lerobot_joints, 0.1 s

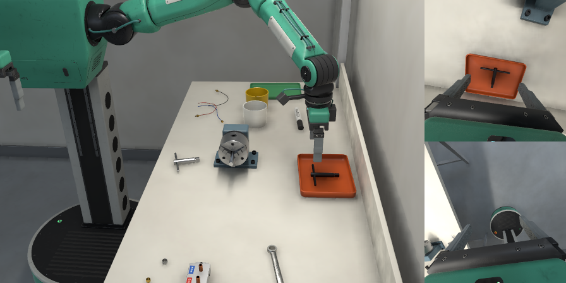R joints 112 3 -94 77 -68 92 -107, 569 100 303, 0 0 -100, 0 -100 0, 110. L joints 0 108 -36 70 122 -64 59, 369 838 100, 1 1 -100, -100 -3 -1, 110. Torso joints 635. Camera 1511 750 756, -86 -14 -49, -13 99 -5
{"right_j1.pos": 111.9, "right_j2.pos": 3.1, "right_j3.pos": -94.3, "right_j4.pos": 77.0, "right_j5.pos": -68.1, "right_j6.pos": 92.0, "right_j7.pos": -106.6, "right_grip.pos": 100, "left_j1.pos": -0.1, "left_j2.pos": 108.0, "left_j3.pos": -35.9, "left_j4.pos": 70.2, "left_j5.pos": 121.9, "left_j6.pos": -64.0, "left_j7.pos": 59.1, "left_grip.pos": 100, "t1.pos": 634.8}

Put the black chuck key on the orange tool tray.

{"right_j1.pos": 111.9, "right_j2.pos": 3.0, "right_j3.pos": -94.2, "right_j4.pos": 76.8, "right_j5.pos": -68.1, "right_j6.pos": 92.1, "right_j7.pos": -106.6, "right_grip.pos": 100, "left_j1.pos": 0.5, "left_j2.pos": 108.7, "left_j3.pos": -35.6, "left_j4.pos": 69.9, "left_j5.pos": 122.3, "left_j6.pos": -65.4, "left_j7.pos": 58.8, "left_grip.pos": 100, "t1.pos": 634.4}
